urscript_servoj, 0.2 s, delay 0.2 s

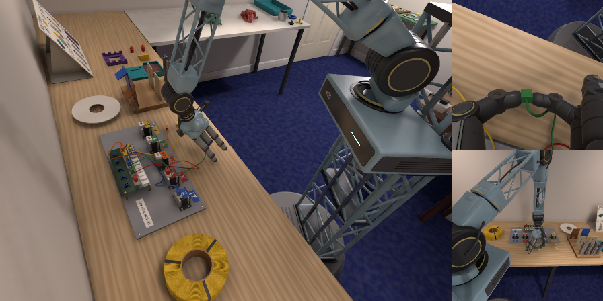R joints 12 57 5 109 -37 37 -110, 566 -141 49, -31 -24 -92, -71 71 5, 12, tips 0 -20 157, 30 102 174, 0 15 160, -30 101 173. Torso joints 665. Base. Camera 601 589 762, -14 -68 -72, -99 7 12
servoj([0.2022, 0.9998, 0.0928, 1.8987, -0.6399, 0.6406, -1.9136])
rq_move(234)
set_thumb([0.000, -0.020, 0.157])
set_index([0.030, 0.102, 0.174])
set_middle([0.000, 0.015, 0.160])
set_ring([-0.030, 0.101, 0.173])
set_torso([0.665])
set_base([0.000, 0.000, 0.0000])

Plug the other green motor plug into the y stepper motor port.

servoj([0.3726, 0.9202, 0.2287, 1.8293, -0.5021, 0.6308, -1.9859])
rq_move(255)
set_thumb([0.000, -0.014, 0.154])
set_index([0.030, 0.107, 0.170])
set_middle([0.000, 0.004, 0.154])
set_ring([-0.030, 0.095, 0.176])
set_base([0.000, 0.000, -0.0001])
